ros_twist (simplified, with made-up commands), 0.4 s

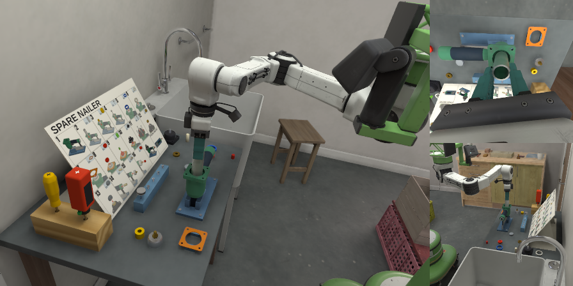R 802 101 223, 0 0 -100, -26 96 0, 33. Base. Camera 620 731 657, 18 -83 -52, -95 -28 11

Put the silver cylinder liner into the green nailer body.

twist: {linear: {x: -0.001, y: -0.001, z: -0.009}, angular: {x: 0.00, y: 0.00, z: 0.00}}
gripper: {position: 0.023}
cmd_vel: {linear: {x: 0.000, y: 0.000}, angular: {z: 0.000}}
